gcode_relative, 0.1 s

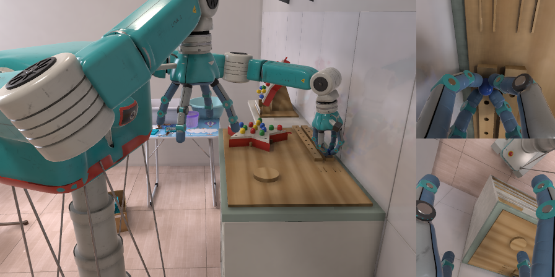R 394 -145 247, 0 0 -100, 1 100 0, 126, tips 0 -73 123, 72 0 123, 0 72 123, -72 0 123. L 642 311 37, 13 4 -99, -45 -89 -10, 15, tips 0 14 123, 14 0 123, 0 -14 123, -15 0 122. Base. Camera 603 -685 436, -31 88 -36, 95 32 -2

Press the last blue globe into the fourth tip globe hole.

T2 G91 G1 X-0.8 Y-0.7 Z6.0 A0.0 B0.0 C0.0 S0.0
T2 M100 (thumb) 0.0 -4.8 -2.2
T2 M100 (index) -6.0 0.0 -3.6
T2 M100 (middle) 0.0 5.2 -4.3
T2 M100 (ring) 4.8 0.0 -3.5
